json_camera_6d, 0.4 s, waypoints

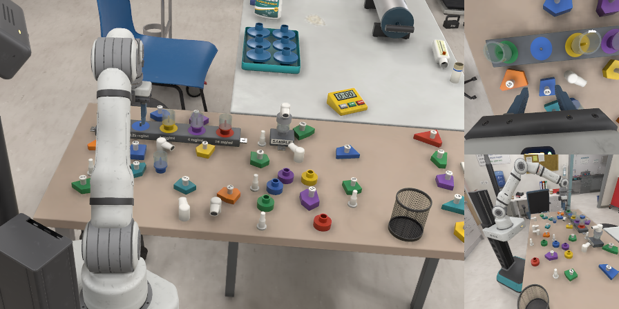R -297 -107 1851, -6 81 59, 100 9 -2, 54. Base. Camera 1109, 5 -81 -58
{"arm": {"position": [-0.297, -0.107, 1.851], "rotation": [0.068, -0.584, 0.809, 0.996, 0.087, -0.021], "gripper": 0.054}, "base": [0.000, 0.000, 0.000]}

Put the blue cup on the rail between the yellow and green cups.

{"arm": {"position": [-0.205, -0.015, 1.782], "rotation": [0.068, -0.580, 0.812, 0.996, 0.084, -0.023], "gripper": 0.054}, "base": [0.000, 0.000, 0.000]}
